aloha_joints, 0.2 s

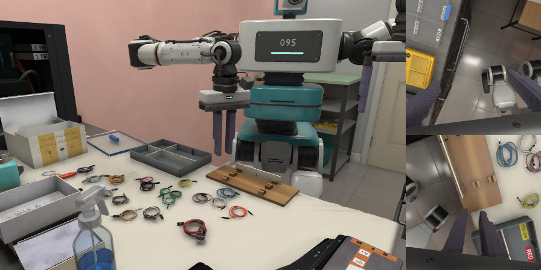R joints 85 42 -87 114 87 -92 34, 405 -157 62, 0 -1 -100, 61 -80 0, 22. L joints -20 123 35 132 120 -77 54, 315 265 182, 0 0 -100, 0 -100 0, 128. Torso joints 269. Camera 1098 -43 331, -92 -23 -31, -24 97 0
[-0.354, 2.152, 0.612, 2.298, 2.102, -1.352, 0.946, 1.00, 1.486, 0.735, -1.513, 1.990, 1.515, -1.604, 0.602, 0.17, 0.269]

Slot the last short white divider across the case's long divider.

[-0.354, 2.150, 0.612, 2.297, 2.102, -1.353, 0.945, 1.00, 1.485, 0.649, -1.510, 1.931, 1.508, -1.598, 0.480, 0.17, 0.269]
